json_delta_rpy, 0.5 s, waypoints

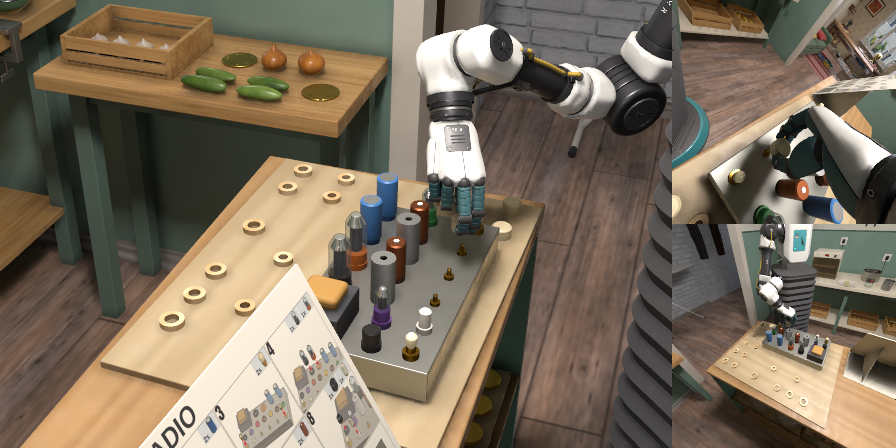R 408 -192 122, 0 0 -100, 33 94 0, 23, tips 15 28 124, 23 66 125, 6 67 125, -10 42 56, -22 42 51. Base. Camera 1064 848 882, -34 -77 -53, -91 41 0

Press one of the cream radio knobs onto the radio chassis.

{"arm": {"position": {"x": -1.7, "y": 1.4, "z": -15.2}, "rotation": {"roll": 0.0, "pitch": 0.0, "yaw": 0.3}, "grip": 0.09, "thumb": {"thumb_x": 1.1, "thumb_y": 16.4, "thumb_z": -4.4}, "index": {"index_x": -1.3, "index_y": -8.4, "index_z": -2.1}, "middle": {"middle_x": -0.2, "middle_y": -8.5, "middle_z": -2.8}, "ring": {"ring_x": -0.1, "ring_y": 0.3, "ring_z": -0.1}, "little": {"little_x": 0.9, "little_y": -1.5, "little_z": 1.4}}, "base": {"forward": 0.2, "left": 0.6, "turn_left": 0.0}}
